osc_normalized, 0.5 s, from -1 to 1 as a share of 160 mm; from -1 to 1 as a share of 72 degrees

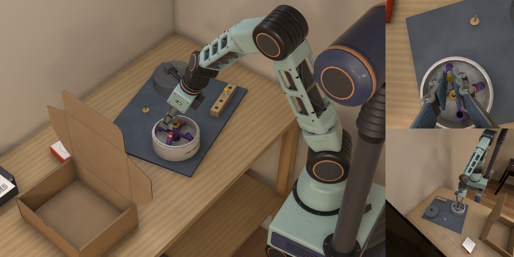R 532 -38 96, 42 5 -91, 10 -100 -1, 12. Base. Camera -252 1063 1418, 38 -60 -71, -85 -53 -1

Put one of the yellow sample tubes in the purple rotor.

[0.001, -0.002, -0.003, 0.000, 0.000, 0.000, 0.63, 0.000, 0.000, 0.000]
